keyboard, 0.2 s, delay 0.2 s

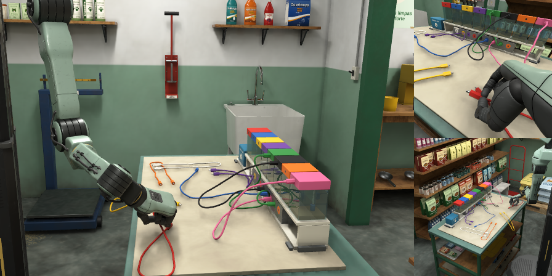R -139 548 1143, -10 88 46, 95 -5 31, 0, tips 24 46 128, 25 64 130, 8 54 75, -13 50 67. Base. Camera 595, 0 24 97, 100 -2 0

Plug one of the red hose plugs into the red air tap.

> thumb -1 -4 3 index 0 4 3
